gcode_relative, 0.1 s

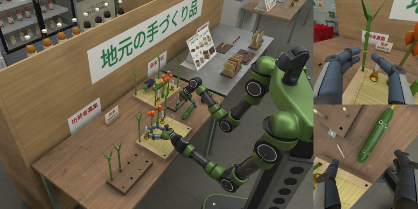R 464 -483 100, -9 -13 -99, -95 -27 13, 126, tips 0 -74 145, 12 73 147, -12 74 147. L 669 -144 152, 99 -11 -6, -11 -99 2, 24, tips 0 21 146, 12 -20 146, -12 -20 147. Base. Camera 466 1050 1372, 10 -76 -64, -99 -16 3

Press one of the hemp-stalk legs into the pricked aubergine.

T1 G91 G1 X2.0 Y0.3 Z-1.0 A0.6 B-0.4 C-0.5 S109.4
T1 M100 (thumb) 0.0 2.8 -0.1
T1 M100 (index) 0.0 -3.4 -0.2
T1 M100 (middle) 0.0 -2.5 -0.1
T2 G91 G1 X0.0 Y0.0 Z0.0 A0.0 B0.0 C0.0 S24.5
